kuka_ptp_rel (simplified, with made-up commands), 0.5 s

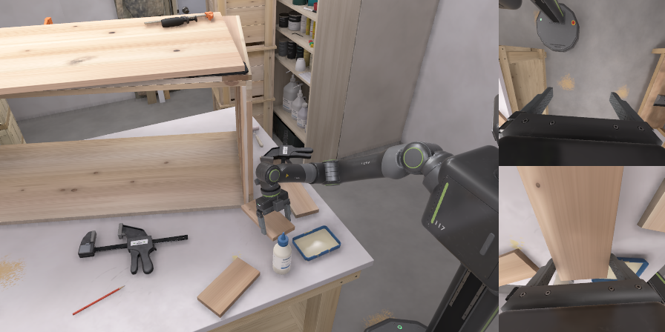R joints 24 48 90 -113 113 91, 491 -418 994, -4 27 -96, -98 -20 -2, 99. L joints 13 147 130 145 -69 25, 310 319 1285, 0 0 -100, 0 100 0, 110. Torso joints 792. Camera 928 413 1998, -30 -73 -62, -92 39 -2

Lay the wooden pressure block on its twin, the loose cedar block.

R: PTP_REL {A1 16.26, A2 -11.04, A3 -20.96, A4 -16.47, A5 -5.38, A6 18.95}
R: GRIP(88.9)
L: PTP_REL {A1 0.24, A2 -0.19, A3 0.11, A4 -0.12, A5 -0.16, A6 0.20}
